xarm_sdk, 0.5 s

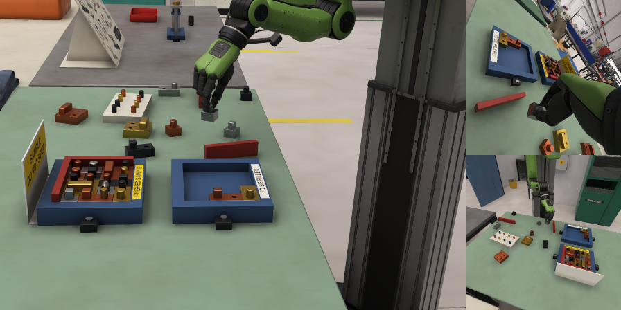R 461 -162 109, 7 -19 -98, 96 27 2, 3, tips 16 34 124, 16 59 125, 7 45 63, -10 43 55. Base. Camera 1315 861 558, -62 -68 -39, -75 66 4
arm.set_servo_cartesian([461.3, -161.9, 109.0, 179.1, 11.9, 105.7])
arm.set_gripper_position(28)
arm.move_thumb(15.6, 33.6, 123.9)
arm.move_index(16.3, 58.9, 125.4)
arm.move_middle(6.9, 44.8, 62.6)
arm.move_ring(-10.0, 42.8, 55.4)
base.move(0.0, 0.0, 0.0)

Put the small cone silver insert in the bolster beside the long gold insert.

arm.set_servo_cartesian([462.4, -160.9, 109.1, 179.2, 11.9, 105.7])
arm.set_gripper_position(0)
arm.move_thumb(16.9, 45.5, 120.0)
arm.move_index(17.8, 47.5, 121.6)
arm.move_ring(-10.0, 42.0, 55.9)
base.move(67.1, 8.6, 15.3)
